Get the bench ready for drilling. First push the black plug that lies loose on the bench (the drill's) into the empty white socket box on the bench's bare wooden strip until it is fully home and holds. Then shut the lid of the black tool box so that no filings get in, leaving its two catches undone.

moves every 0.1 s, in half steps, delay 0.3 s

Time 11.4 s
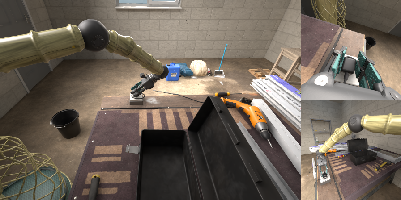C536 R472643466423563497496500600035e442539402

R496534499
R496538499
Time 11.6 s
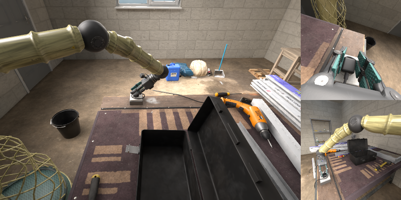C536 R472643466423563497496500600035e442539402

R503504503500500500500
hold
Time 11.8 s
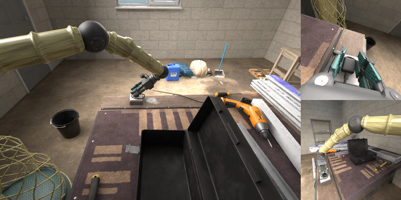C536 R472643466422563496496500600035e442541402

hold
hold
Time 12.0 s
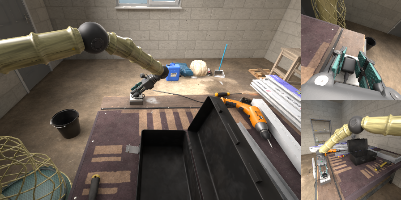C536 R472644466422563496496501600035e442541402

hold
hold
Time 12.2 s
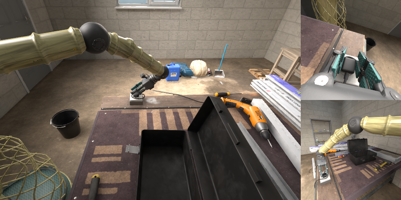C536 R472643466421562496495501600035e443541402

hold
R500508500
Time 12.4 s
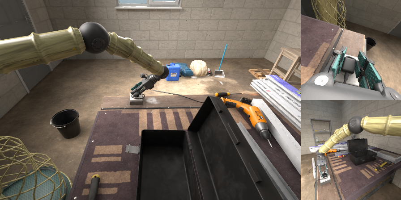C536 R472643466422562496495501600035e443541402

R497516500
R496522499
R496528499
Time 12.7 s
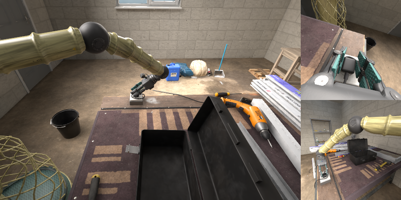C536 R472643466422562496495501600035e442541402

R494532498
R494538498
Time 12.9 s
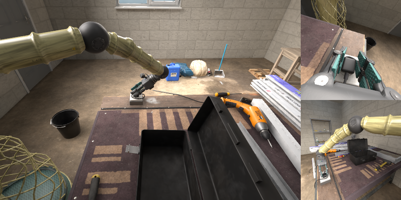C536 R472643466422563496495501600035e443541402

R494540498
R494542498
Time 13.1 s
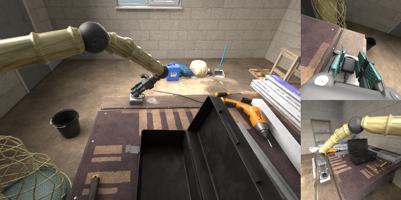C536 R472643466422563496495501600035e442541402

hold
hold
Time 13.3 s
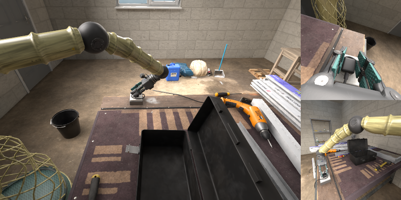C536 R472644466422563496495501600035e443541402

hold
hold
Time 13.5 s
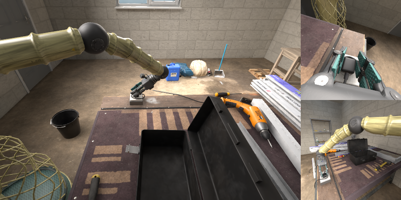C536 R472644466422563496495501600035e443542402

hold
hold
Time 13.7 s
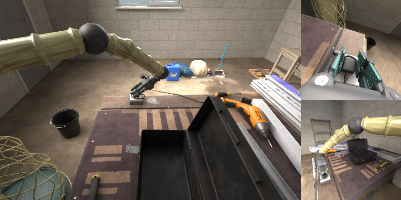C536 R472644466422563496495501600035e443542402

R503506503500500500500
R499516502
R496522499
R496520499
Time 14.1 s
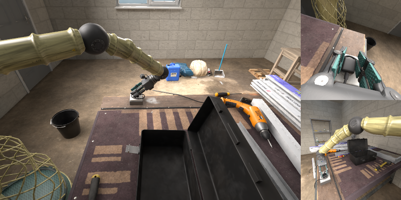C536 R472644466422562496495501600035e443542402

R496516499
R497510500
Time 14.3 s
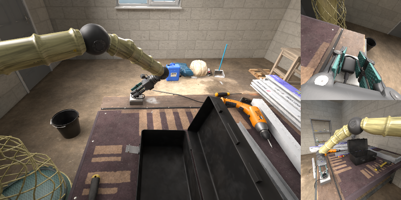C536 R472644466422562495495501600035e443542402

R497506500
R497500500
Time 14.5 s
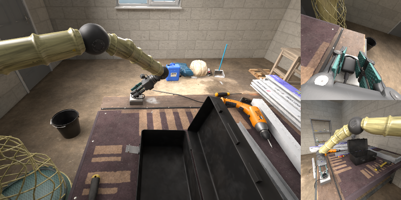C536 R472644466422562496495501600035e443542402

R497496500
hold
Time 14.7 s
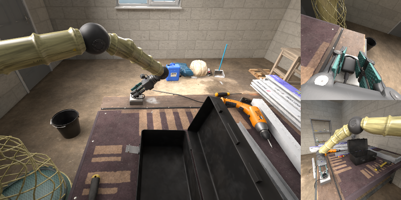C536 R472644466422562496495501600035e443542402

hold
hold
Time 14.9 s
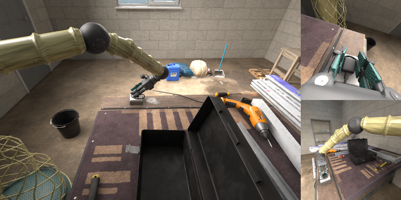C536 R472644466422562496495501600035e443541402

R497498500501500498540
R497500500501500498540
R497500500501500498540
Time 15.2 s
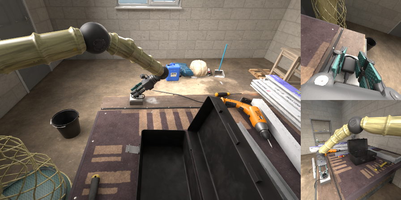C536 R472644466422562496495501600035e443541402

R500502500501500498540
R502500501500500500517
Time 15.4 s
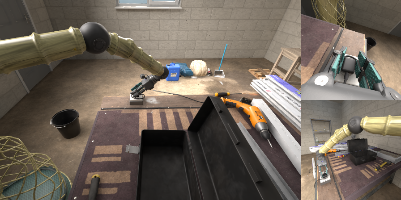C536 R472644466422562496495501600048e443541402

R500500500
R497496500
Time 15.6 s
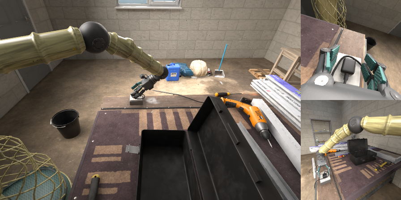C536 R472644466422563496495501600085e443540402

R500488500
R506470500
